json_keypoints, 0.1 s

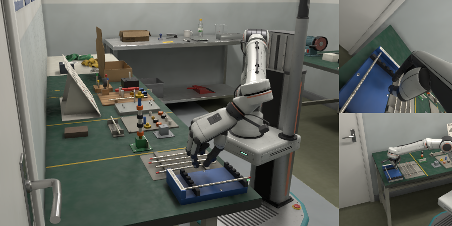R 622 309 73, -4 -29 -96, 94 -33 6, 2, tips 22 49 176, 22 84 178, 9 61 106, -14 57 94, -30 55 85. Base. Camera 1304 1077 600, -55 -77 -33, -81 58 0
{"arm": {"points": [626.7, 343.0, 187.5, 611.9, 312.4, 71.9, 632.7, 305.0, 73.3], "thumb": [21.6, 49.2, 176.4], "index": [22.5, 83.8, 178.2], "middle": [8.5, 61.4, 105.7], "ring": [-14.3, 56.8, 93.6], "little": [-30.1, 55.2, 84.6]}, "base": [0.0, 0.0, 0.000]}

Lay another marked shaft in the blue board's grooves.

{"arm": {"points": [631.4, 319.5, 186.7, 611.2, 296.2, 70.2, 628.0, 281.5, 72.4], "thumb": [21.7, 49.1, 176.4], "index": [21.8, 83.5, 178.2], "middle": [8.3, 61.5, 105.0], "ring": [-14.4, 56.7, 93.6], "little": [-29.7, 55.2, 84.7]}, "base": [0.0, 0.2, 0.000]}
